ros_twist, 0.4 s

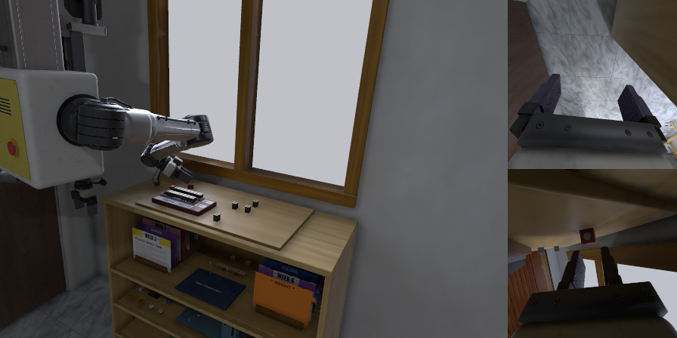R 544 1 862, 58 -60 -55, 72 69 0, 29. L 278 353 694, 0 0 -100, 0 -100 0, 94. Base. Camera -394 -975 1326, 79 54 -29, 58 -81 6

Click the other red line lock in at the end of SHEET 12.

right_twist: {linear: {x: -0.001, y: -0.003, z: -0.056}, angular: {x: -0.02, y: 0.00, z: 0.02}}
right_gripper: {position: 0.029}
left_twist: {linear: {x: 0.000, y: 0.000, z: 0.000}, angular: {x: 0.00, y: 0.00, z: 0.00}}
left_gripper: {position: 0.094}
cmd_vel: {linear: {x: 0.000, y: 0.000}, angular: {z: 0.000}}
